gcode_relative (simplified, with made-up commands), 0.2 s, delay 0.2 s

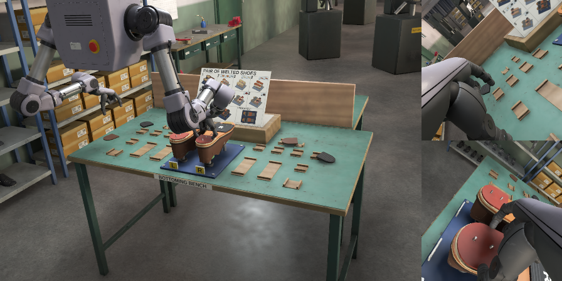R 286 -248 147, -3 -1 -100, 12 99 -2, 41, tips 15 9 117, 24 85 117, 5 45 63, -12 43 55, -28 40 51. L 306 290 220, 16 0 -99, -97 19 -15, 57, tips 15 3 124, 25 -95 125, 5 -43 74, -11 -40 66, -27 -38 60. Base. Camera -1126 -1064 837, 80 45 -40, 46 -88 -7

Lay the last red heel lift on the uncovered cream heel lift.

T1 G91 G1 X0.0 Y0.0 Z0.0 A0.0 B0.0 C0.0 S46.1
T1 M100 (thumb) 0.6 -3.5 4.3
T1 M100 (index) 0.0 1.6 4.3
T1 M100 (middle) 0.0 -1.1 4.5
T1 M100 (ring) -0.2 -0.2 3.4
T1 M100 (little) -0.2 -1.1 3.1
T2 G91 G1 X0.0 Y0.0 Z0.0 A0.0 B0.0 C0.0 S57.3
